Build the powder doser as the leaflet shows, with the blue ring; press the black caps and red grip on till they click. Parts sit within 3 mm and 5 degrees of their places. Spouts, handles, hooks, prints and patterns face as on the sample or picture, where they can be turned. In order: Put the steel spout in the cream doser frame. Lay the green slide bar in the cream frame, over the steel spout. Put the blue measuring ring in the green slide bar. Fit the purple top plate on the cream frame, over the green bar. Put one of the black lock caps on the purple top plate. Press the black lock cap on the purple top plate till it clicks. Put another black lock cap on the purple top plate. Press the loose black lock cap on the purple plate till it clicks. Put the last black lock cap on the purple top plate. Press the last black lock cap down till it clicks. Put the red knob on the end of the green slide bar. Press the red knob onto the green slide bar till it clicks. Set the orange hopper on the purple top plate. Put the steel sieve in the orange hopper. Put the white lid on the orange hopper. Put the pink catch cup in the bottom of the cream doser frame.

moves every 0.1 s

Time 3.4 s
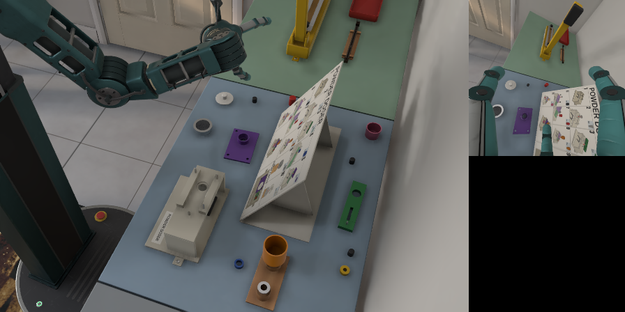C552 R504702497541561568585502447148t500416653i573542653m427542653e432687445

R500501500
R499499497500501500500
R498497492499503501500
R495497483498507501500
R492497473497512502500
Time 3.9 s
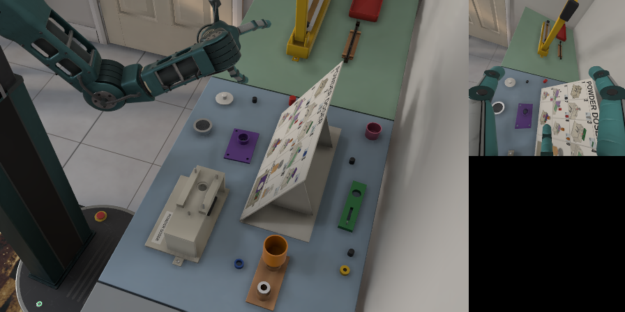C552 R503701492545563564581502441148t500416653i573542653m427542653e430688443

R489499465496515502500
R486501462496516501500
R482504461495517500500
R478507460494517500500
R476508461493516500500
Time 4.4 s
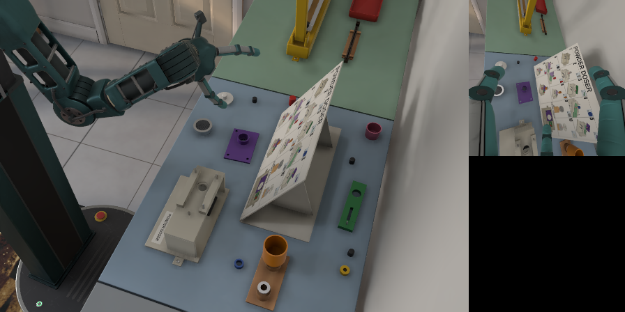C552 R493702470560568541559496419148t500416653i573542653m427542653e414696439

R475509463492515500500
R476510466493514500500
R478510470494513500500
R482508475494511501500
R484507479495510501500
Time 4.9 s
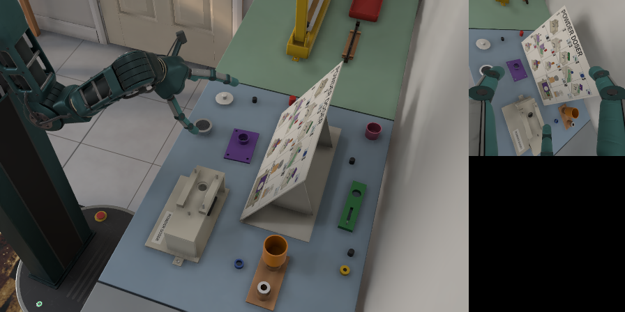C552 R482706453567572518538486409148t500416653i573542653m427542653e397700439

R487507482496508500500
R490506486497506500500
R493504490497504500500
R495503494498503500500
R498502497
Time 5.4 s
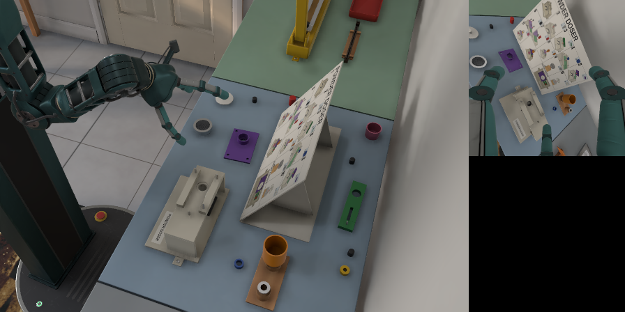C552 R477708447568572508530482406148t500416653i573542653m427542653e390700441

hold
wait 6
R500502500
hold
hold
R500501499
